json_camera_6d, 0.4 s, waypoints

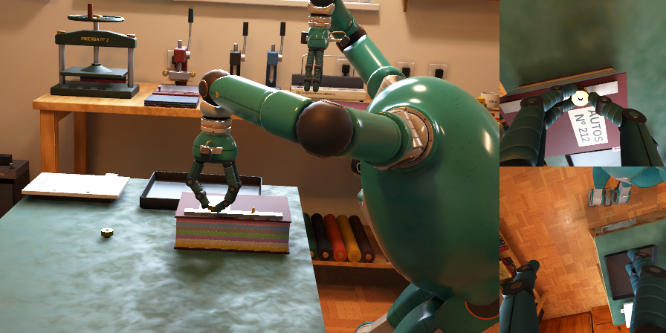R 176 -226 1936, -5 97 25, -22 23 -95, 126, tips 0 -75 146, 12 74 147, -12 74 147. L -75 74 1458, -6 97 25, -97 -11 23, 15, tips 0 15 144, 12 -16 145, -12 -18 146. Base. Camera 538, 5 -97 -25
{"right": {"position": [0.176, -0.226, 1.936], "rotation": [0.975, 0.103, -0.199, -0.218, 0.232, -0.948], "gripper": 0.126, "thumb": [0.000, -0.075, 0.146], "index": [0.012, 0.074, 0.147], "middle": [-0.012, 0.074, 0.147]}, "left": {"position": [-0.075, 0.074, 1.458], "rotation": [-0.252, 0.226, -0.941, -0.966, -0.115, 0.231], "gripper": 0.015, "thumb": [0.000, 0.015, 0.144], "index": [0.012, -0.016, 0.145], "middle": [-0.012, -0.018, 0.146]}, "base": [0.000, 0.000, 0.000]}

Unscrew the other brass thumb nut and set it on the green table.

{"right": {"position": [0.176, -0.226, 1.936], "rotation": [0.975, 0.103, -0.199, -0.218, 0.232, -0.948], "gripper": 0.126, "thumb": [0.000, -0.075, 0.146], "index": [0.012, 0.074, 0.147], "middle": [-0.012, 0.074, 0.147]}, "left": {"position": [-0.075, 0.073, 1.456], "rotation": [0.546, 0.244, -0.801, -0.835, 0.086, -0.543], "gripper": 0.000, "thumb": [0.000, -0.006, 0.134], "index": [0.012, 0.002, 0.139], "middle": [-0.012, 0.002, 0.139]}, "base": [0.000, 0.000, 0.000]}
